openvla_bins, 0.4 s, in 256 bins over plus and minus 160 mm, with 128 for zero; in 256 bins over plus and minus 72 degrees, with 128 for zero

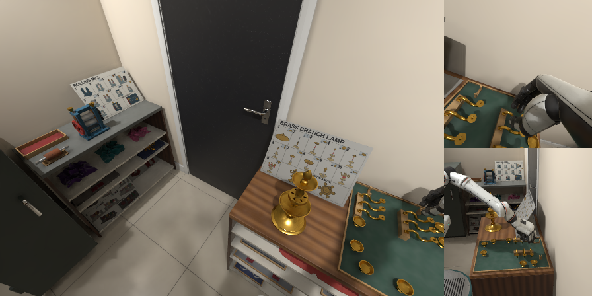R 802 236 751, -12 65 75, 69 -49 54, 17, tips 22 47 177, 34 86 178, 9 86 178, -14 57 94, -31 56 85. Base. Camera 1591, 0 -75 -67

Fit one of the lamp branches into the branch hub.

156 144 146 129 116 117 32 128 128 128 128 128 128 128 128 128 128 128 128 128 128 128 128 128 128
